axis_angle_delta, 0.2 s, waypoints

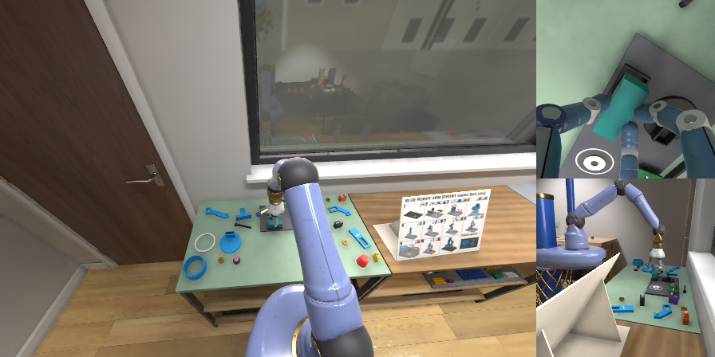R 558 71 860, 1 0 -100, 100 0 1, 23, tips 0 -26 147, 11 12 143, -11 12 143. Base. Camera 24 145 1623, 74 -6 -66, -8 -100 0

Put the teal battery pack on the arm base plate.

position: 0.4 0.0 -0.8; rotation: 0.07 1.00 0.07 5.7; gripper: 0.8; thumb: 0.0 1.8 -0.8; index: -0.7 -1.2 -0.6; middle: 0.7 -0.9 -0.5
base: 0.0 0.0 0.0
